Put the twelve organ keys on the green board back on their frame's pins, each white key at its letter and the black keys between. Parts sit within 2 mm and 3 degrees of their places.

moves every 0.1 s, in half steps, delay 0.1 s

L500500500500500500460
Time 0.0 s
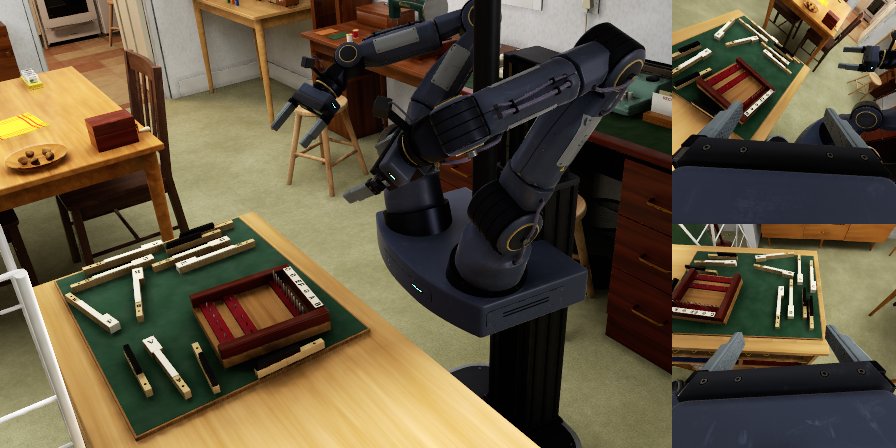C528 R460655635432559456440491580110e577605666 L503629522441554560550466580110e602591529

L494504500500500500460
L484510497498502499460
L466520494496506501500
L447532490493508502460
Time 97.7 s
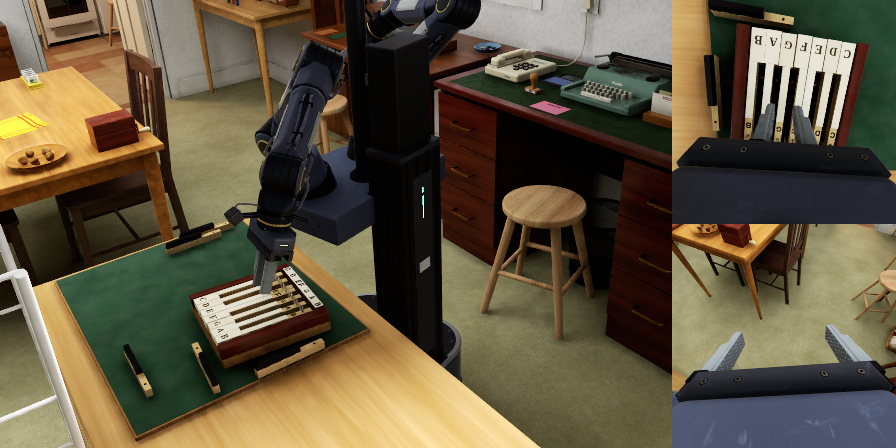C528 R496655803432559544549491587110e571605709 L450691531469594484452499588024e483609614

L533498410479496535500
L532498414480494534500
L526504420481494530500
L525512430482496526500
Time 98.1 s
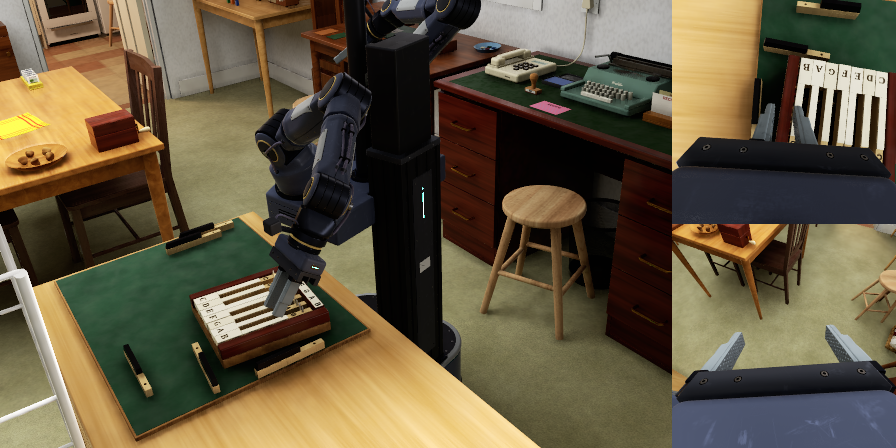C528 R496655803432559544549491587110e571605709 L457692512448580469449499586024e496625607

L517516451486496519500
L511514472492498512500
L503508489496498505500
hold
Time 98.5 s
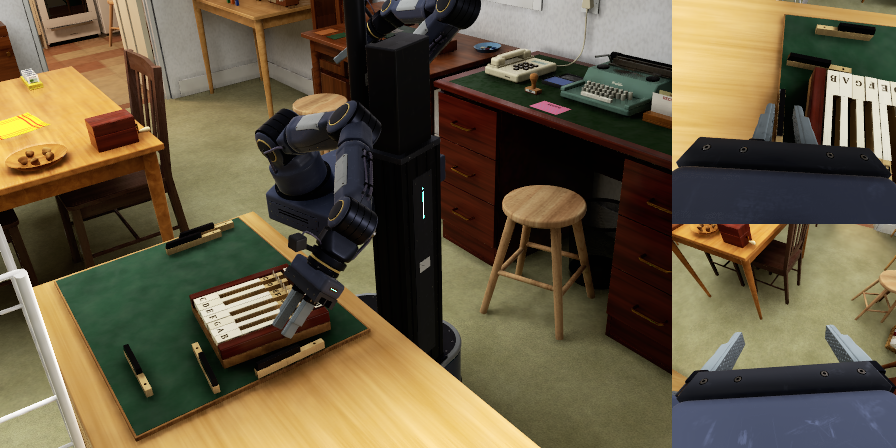C528 R496655803432559544549491587110e571605709 L461695503439570463447499585024e499639602

hold
hold
L499508502
L498518499
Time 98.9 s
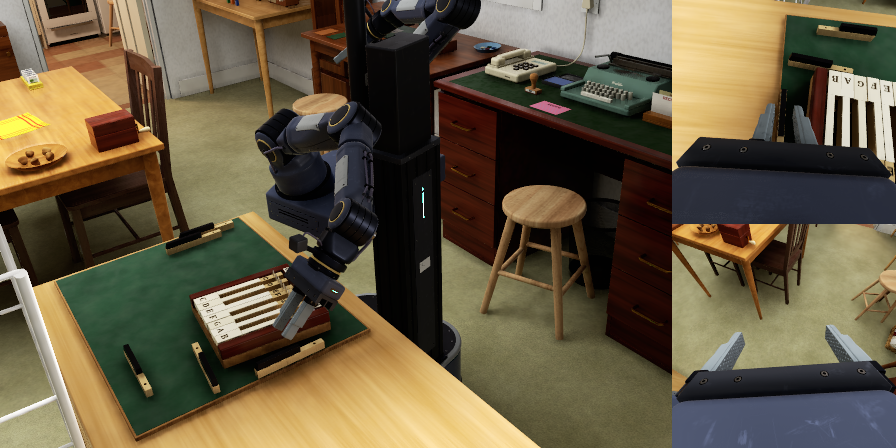C528 R496655803432559544549491587110e571605709 L460695503439570462447500585024e499640602

L496528499
L498532501500502500500
L499534502
L499528502
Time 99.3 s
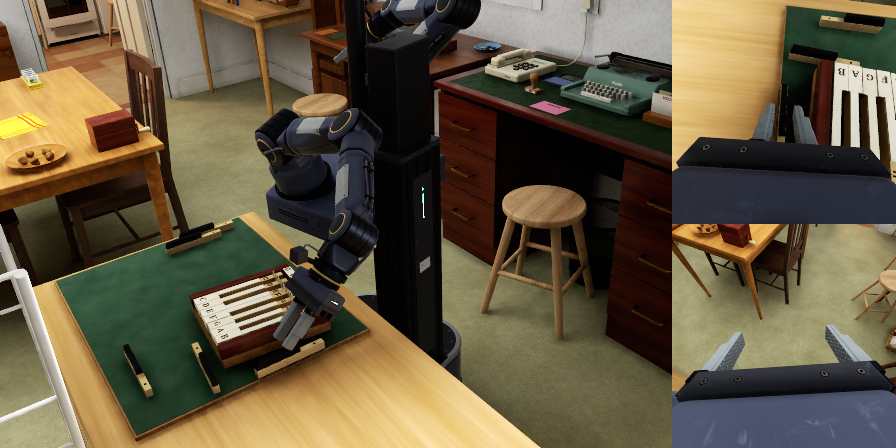C528 R496655803432559544549491587110e571605709 L460702502439570463447500585024e500643601

L499520502
L499512502
hold
hold
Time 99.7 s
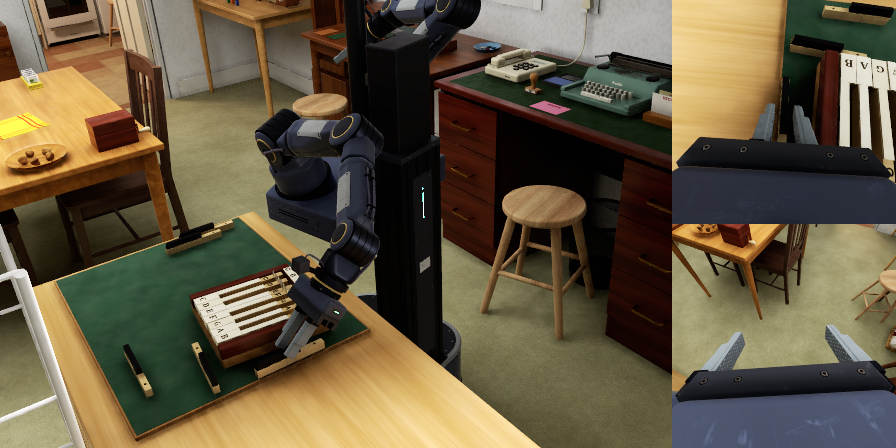C528 R496655803432559544549491587110e571605709 L460706502439570463447500585024e500646600

L499498502498500499476
hold
hold
hold
hold
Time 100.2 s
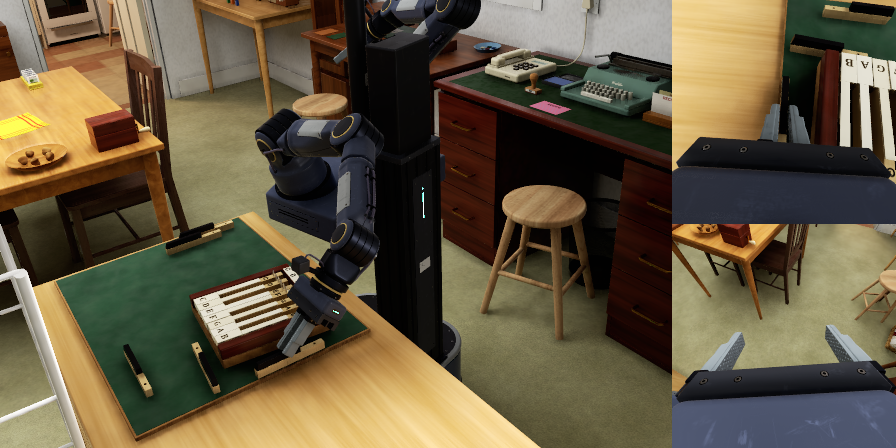C528 R496655803432559544549491587110e571605709 L460706502439570462447500585009e500646601

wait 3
L499482502
L499462504
L495438509
L492428521
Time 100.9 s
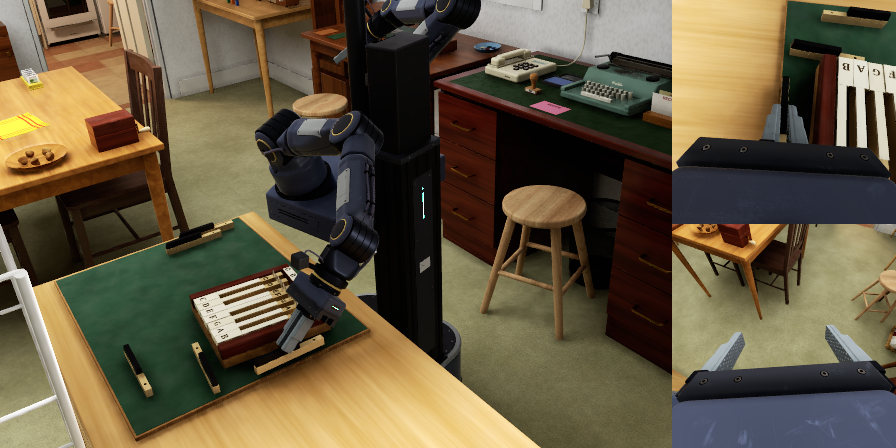C528 R496655803432559545549491587110e571605709 L460702502439570462447500585008e500644601

L484428539500502500500
L474440559500504500500
L466462580500506500500
L460484590499506502500e530452559
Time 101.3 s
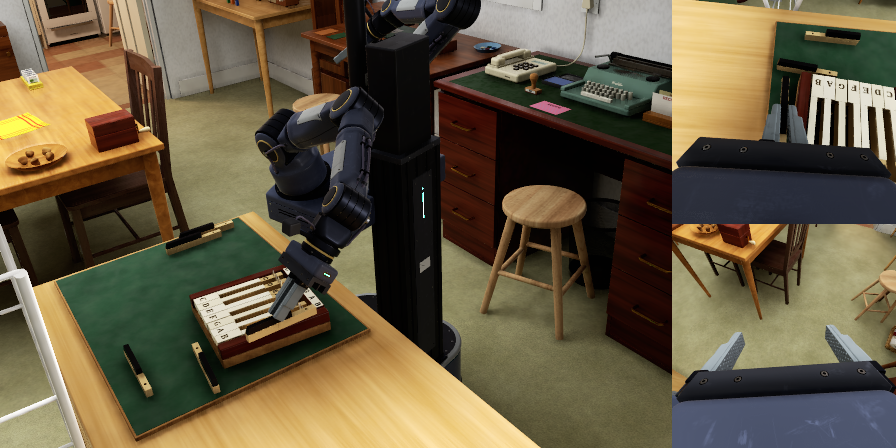C528 R496655803433559545549491587110e571605709 L457688510439570463448501586008e502631608

L458496598499506502500e530458561
L458498600502508501500e522460559
L458500598502508501500
L457502594500506500500
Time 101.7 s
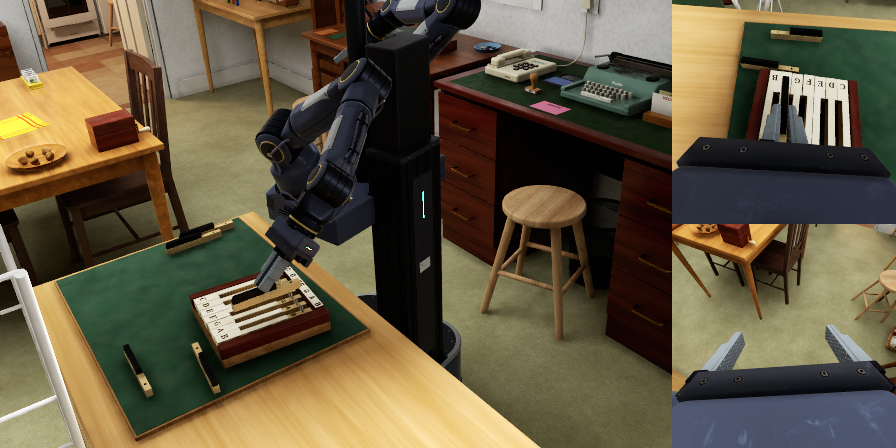C528 R496655803433559545549491587110e571605709 L449686529437569465452501588008e507621621

L462506585500506500500
L468510572
L478514552502504501500
L485512531
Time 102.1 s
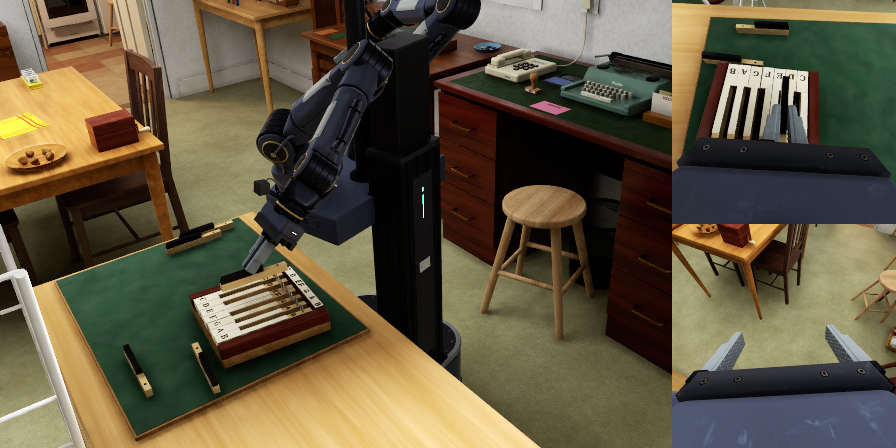C528 R496655803433559545549491587110e571605709 L441688547436569467455501589008e509615631

L492508514
L496502507
hold
hold
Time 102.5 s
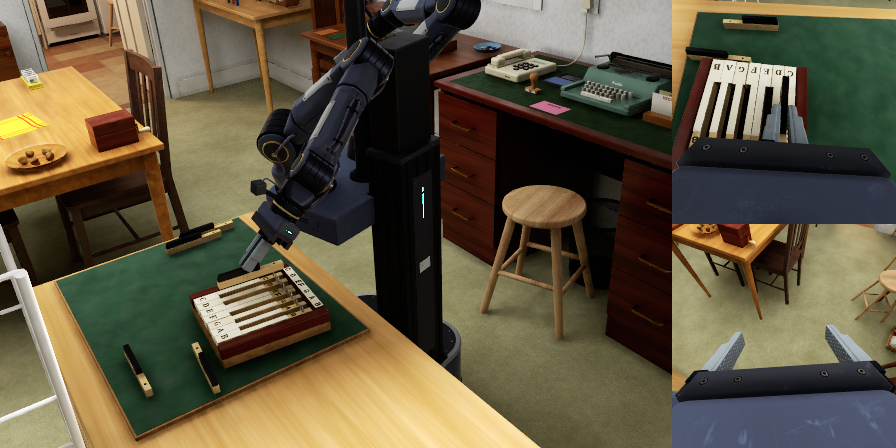C528 R496655803432559545549491587110e571605709 L439690551435570469456500590008e510614632

L498502499498500499500
L498506499
L498510499
L498512501
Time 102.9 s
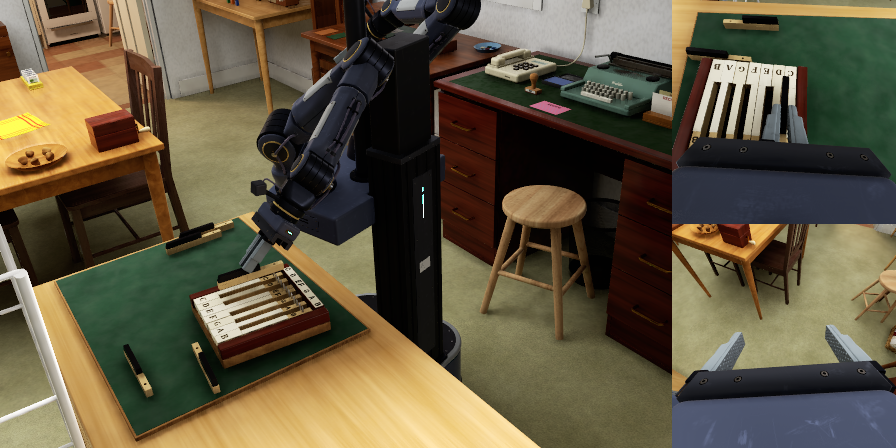C528 R496655803432559544549491587110e571605709 L439690551435569468456500590008e510615632

L499514502
L499518502
L500520500
L499522502
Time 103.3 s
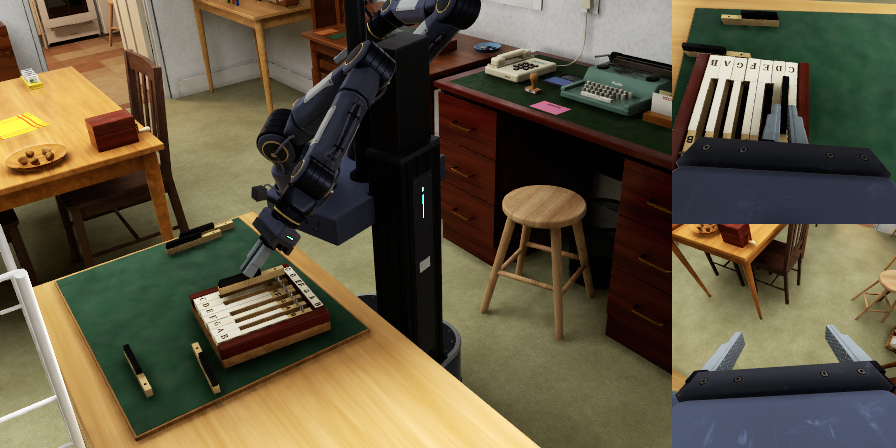C528 R496655803432559544549491587110e571605709 L439694551435569468456501590008e510616630

L498518501
L498516501
L499512502
L499508502
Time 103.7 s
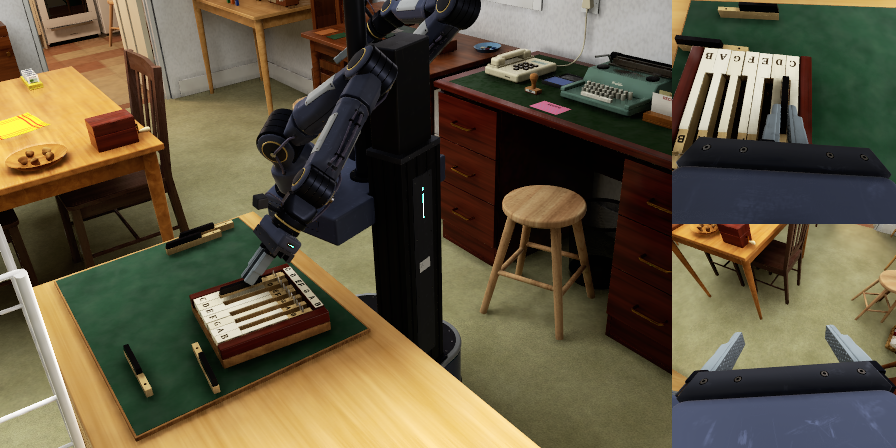C528 R496655803432559544549491587110e571605709 L439698551435569468456501590008e511619629

L499504502
hold
hold
L498500501500500500510
L498500501500500500507
